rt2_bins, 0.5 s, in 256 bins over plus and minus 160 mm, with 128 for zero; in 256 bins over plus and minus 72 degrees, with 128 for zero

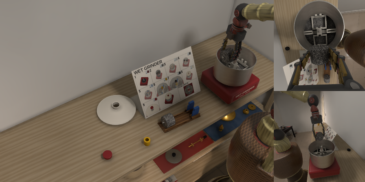R 445 -215 312, 6 -3 -100, -96 29 -7, 70. Base. Camera -35 1078 1360, 46 -51 -73, -74 -67 -1

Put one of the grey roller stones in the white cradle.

0 124 107 74 131 133 129 138 128 128 128
